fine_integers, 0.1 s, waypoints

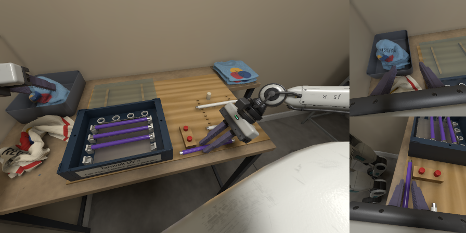R 325 -261 826, 15 63 -76, 97 -23 0, 23. L 712 190 985, 68 -18 -71, -25 -97 0, 70. Base. Head -28 47. Camera 140 -37 1269, 60 -32 -73, -47 -88 0
32493,-26127,82638,-20372,-16134,-7535,2305,71245,18988,98481,27942,-3571,11561,7000,0,0,0,-4874,8186

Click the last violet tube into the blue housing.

32512,-26169,82725,-20353,-16110,-7602,0,71219,18979,98472,27896,-3688,11540,7000,0,1,0,-4711,8189
